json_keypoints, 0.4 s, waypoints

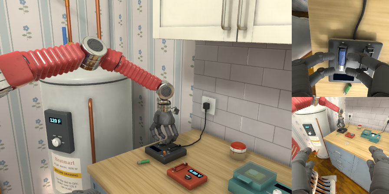R 392 -108 334, 6 91 -40, 100 -8 -3, 126, tips 18 -74 147, 18 74 147, -18 74 147, -18 -74 147. L 454 676 42, 0 0 -100, 78 -63 0, 23, tips 18 20 130, 18 -18 130, -18 -19 130, -18 19 130. Camera 569 -313 519, -19 95 -27, 98 19 -1
{"right": {"points": [385.5, -217.3, 382.0, 319.4, -102.2, 335.9, 465.0, -113.2, 331.2], "thumb": [18.4, -73.8, 146.7], "index": [18.4, 73.6, 146.7], "middle": [-18.4, 73.6, 146.7], "ring": [-18.4, -73.6, 146.7]}, "left": {"points": [453.6, 675.3, 161.7, 470.4, 662.3, 41.7, 437.3, 689.1, 41.7], "thumb": [18.4, 20.1, 129.5], "index": [18.4, -18.5, 130.0], "middle": [-18.4, -18.8, 129.8], "ring": [-18.4, 18.9, 129.8]}}

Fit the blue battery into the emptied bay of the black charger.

{"right": {"points": [384.6, -217.3, 382.2, 318.6, -102.2, 336.0, 464.2, -113.2, 331.4]}, "left": {"points": [444.1, 683.9, 163.3, 461.2, 670.1, 43.3, 427.3, 698.5, 43.3], "thumb": [18.4, 20.4, 129.8], "index": [18.4, -19.6, 130.5], "middle": [-18.4, -18.8, 129.3], "ring": [-18.4, 19.5, 130.3]}}
